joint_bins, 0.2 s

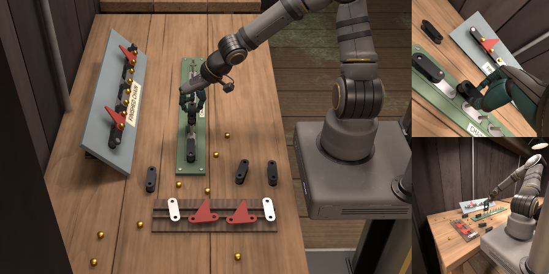R joints 90 36 70 124 -62 15 23, 458 -147 87, 1 -1 -100, 100 -1 1, 10, tips 13 23 104, 13 54 105, 5 38 53. Torso joints 580. Base. Camera 439 958 984, -1 -74 -67, -100 2 0

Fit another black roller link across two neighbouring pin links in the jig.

126 127 126 128 127 127 129 0 128 128 128 128 128 128 128 128 128 128 128 128 128
